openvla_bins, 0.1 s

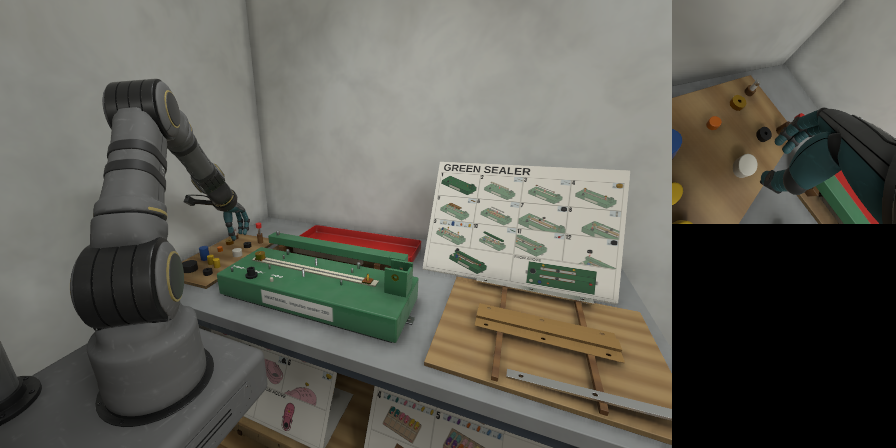R -285 29 988, 4 94 34, 29 -34 90, 33, tips 12 16 104, 20 62 105, 5 62 105. Base. Camera 437, -3 -94 -34

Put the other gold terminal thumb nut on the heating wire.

123 127 136 126 105 120 104 128 128 128 128 128 128 128 128 128 128 128 128
